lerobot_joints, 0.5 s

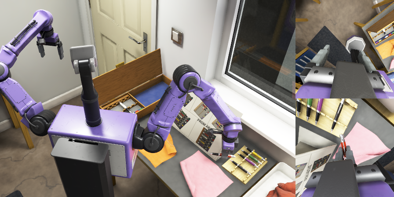R joints 158 16 -66 122 35 -42 14, 213 -576 125, 1 -1 -100, -100 -1 -1, 13. L joints 155 53 50 84 -2 -141 79, 462 361 424, -1 0 -100, 0 -100 0, 94. Torso joints 725. Base. Camera -761 -372 1309, 74 13 -66, 18 -98 0
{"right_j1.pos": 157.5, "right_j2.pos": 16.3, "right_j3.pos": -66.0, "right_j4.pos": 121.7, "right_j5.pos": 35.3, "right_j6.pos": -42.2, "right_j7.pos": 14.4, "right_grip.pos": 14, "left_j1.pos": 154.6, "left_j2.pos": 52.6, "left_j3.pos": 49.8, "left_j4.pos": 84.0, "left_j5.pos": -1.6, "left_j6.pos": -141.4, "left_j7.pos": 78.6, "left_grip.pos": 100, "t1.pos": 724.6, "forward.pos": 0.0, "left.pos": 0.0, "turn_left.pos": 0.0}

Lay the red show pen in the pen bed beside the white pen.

{"right_j1.pos": 161.8, "right_j2.pos": 0.8, "right_j3.pos": -38.4, "right_j4.pos": 134.2, "right_j5.pos": 29.3, "right_j6.pos": -37.9, "right_j7.pos": 1.8, "right_grip.pos": 8, "left_j1.pos": 154.6, "left_j2.pos": 52.6, "left_j3.pos": 49.9, "left_j4.pos": 84.0, "left_j5.pos": -1.6, "left_j6.pos": -141.4, "left_j7.pos": 78.6, "left_grip.pos": 100, "t1.pos": 724.7, "forward.pos": 0.0, "left.pos": 0.0, "turn_left.pos": 0.0}
